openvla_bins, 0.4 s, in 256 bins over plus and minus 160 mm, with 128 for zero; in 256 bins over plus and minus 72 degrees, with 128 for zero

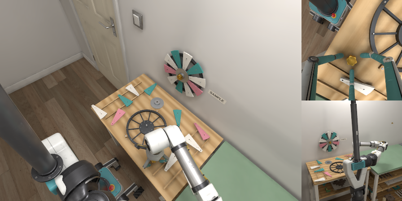R 18 317 816, -1 56 83, 69 -60 41, 58, tips 0 -35 200, 31 18 199, -31 18 200. Camera 867, 1 -56 -83

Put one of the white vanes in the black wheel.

135 124 119 128 144 151 85 128 128 128 128 128 128 128 128 128
